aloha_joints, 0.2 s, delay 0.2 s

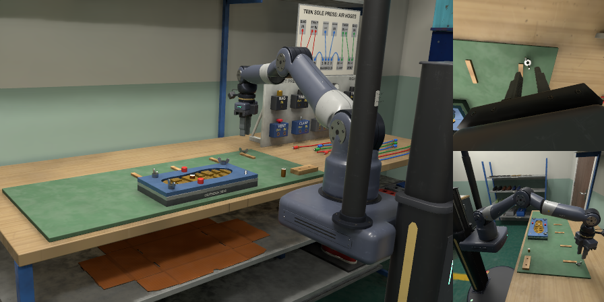R joints 16 70 27 0 84 -37, 697 -183 98, 0 0 -100, 36 -93 0, 28. Torso joints 522. Base. Camera -619 991 457, 75 -62 -24, -63 -78 4
[0.281, 1.220, 0.463, 0.002, 1.458, -0.650, 0.25, 0.522, 0.000, 0.000, 0.000]

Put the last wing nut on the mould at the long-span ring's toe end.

[0.279, 1.244, 0.489, 0.002, 1.409, -0.648, 0.25, 0.522, 0.000, 0.000, 0.000]
